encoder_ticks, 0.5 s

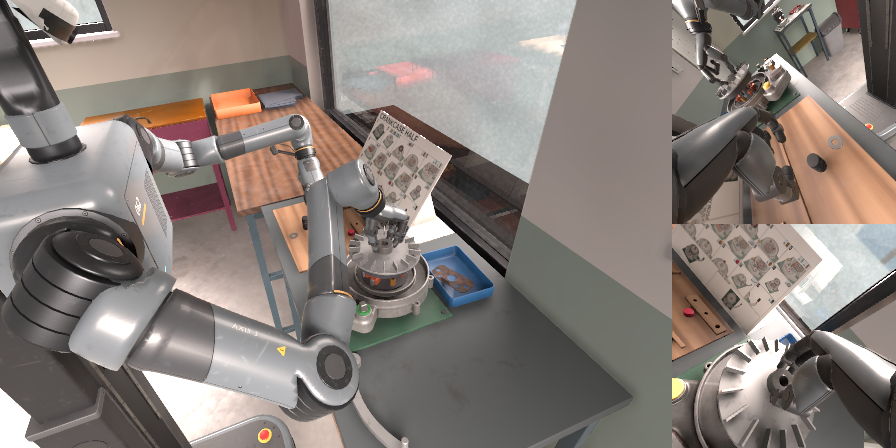R joints 44 26 -52 107 26 -87 54, 559 25 169, -7 -2 -100, 96 26 -7, 30, tips 17 24 123, 26 70 124, 6 70 125, -14 43 56. L joints 11 58 -5 94 95 -92 -77, 483 380 102, -1 1 -100, -1 100 1, 21, tips 17 -20 108, 26 -72 109, 6 -44 75, -13 -40 67. Torso joints 760. Base. Camera 262 -575 702, 24 78 -58, 93 -35 -8
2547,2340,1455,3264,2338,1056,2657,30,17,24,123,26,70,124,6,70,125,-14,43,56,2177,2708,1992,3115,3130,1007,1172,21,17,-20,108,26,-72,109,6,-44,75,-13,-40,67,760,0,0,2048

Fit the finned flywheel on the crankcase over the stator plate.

2540,2339,1449,3260,2329,1065,2659,15,21,62,108,25,51,118,6,51,117,-13,43,56,2172,2710,1995,3120,3131,1008,1173,21,17,-20,108,26,-72,109,6,-44,74,-13,-40,66,761,0,0,2048
